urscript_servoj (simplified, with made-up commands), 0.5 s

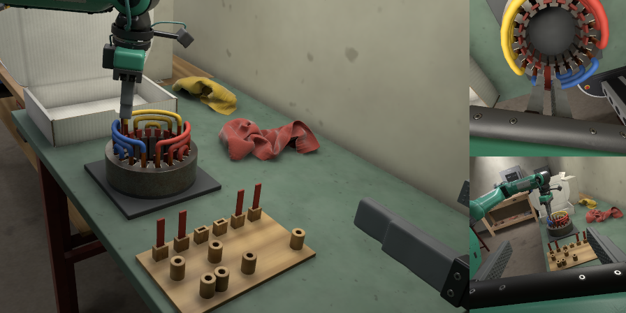R joints 26 34 15 121 -63 82 -23, 467 -246 317, 16 99 -7, 98 -16 -12, 110. L joints 100 61 -96 107 -82 96 14, 535 345 149, -9 3 -100, -53 -84 2, 11. Torso joints 570. Camera 170 -353 496, 59 64 -48, 76 -64 9
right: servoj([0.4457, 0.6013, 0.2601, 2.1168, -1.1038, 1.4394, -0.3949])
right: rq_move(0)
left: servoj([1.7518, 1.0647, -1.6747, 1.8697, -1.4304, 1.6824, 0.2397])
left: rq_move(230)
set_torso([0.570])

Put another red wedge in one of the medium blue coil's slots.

left: servoj([1.7329, 1.0677, -1.6807, 1.8738, -1.4466, 1.6625, 0.2393])
left: rq_move(255)
